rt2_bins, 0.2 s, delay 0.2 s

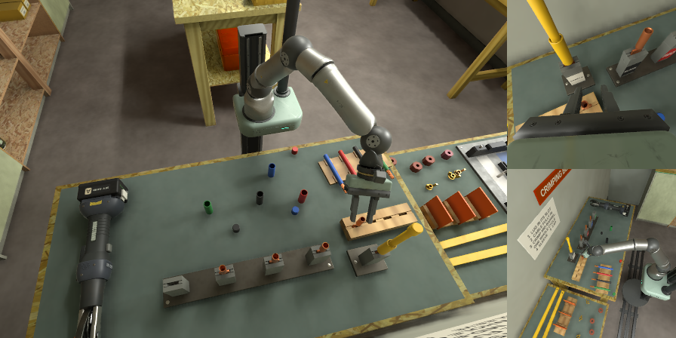R 751 135 1222, 67 -22 -71, -31 -95 0, 35. Base. Camera 959 -232 1938, -51 12 -85, 21 98 1

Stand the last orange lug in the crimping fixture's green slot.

0 128 130 127 128 128 128 173 128 128 128
